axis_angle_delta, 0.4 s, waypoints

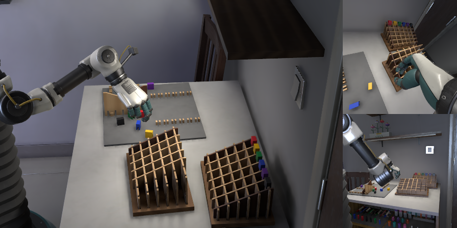R 438 -492 155, 22 6 -97, 12 -99 -3, 16, tips 15 31 124, 23 62 125, 7 62 125, -10 40 66, -21 39 59. Base. Camera -383 -1709 1067, 52 67 -53, 79 -62 -1

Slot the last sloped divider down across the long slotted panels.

position: 1.1 5.9 0.0; rotation: 0.00 -0.10 1.00 32.4; gripper: 1.6; thumb: 0.1 -0.1 0.0; index: 0.0 0.0 0.1; middle: 0.0 0.0 0.0; ring: 0.0 0.0 0.0; little: 0.0 0.0 0.0
base: 0.0 0.0 0.0
